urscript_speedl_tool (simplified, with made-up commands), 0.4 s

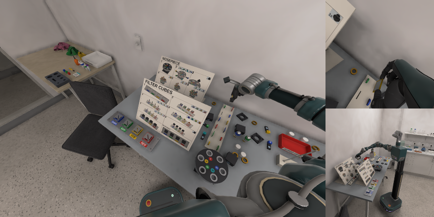R 433 507 494, 1 100 2, 48 -3 88, 16, tips 17 25 106, 18 68 108, 6 45 63, -10 43 56, -22 42 51. Base. Head -14 51. Camera 679, 0 78 63, 100 0 0

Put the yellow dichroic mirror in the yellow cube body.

speedl(in_tool([0.052, -0.012, -0.228, -0.04, 0.01, -0.15]), a=5)
rq_move(252)
set_thumb([0.000, 0.000, 0.000])
set_index([0.000, 0.000, 0.000])
set_middle([0.000, 0.000, 0.000])
set_ring([0.000, 0.000, 0.000])
set_little([0.000, 0.000, 0.000])
set_base([0.000, 0.000, 0.000])
set_head([0.00, 0.00])
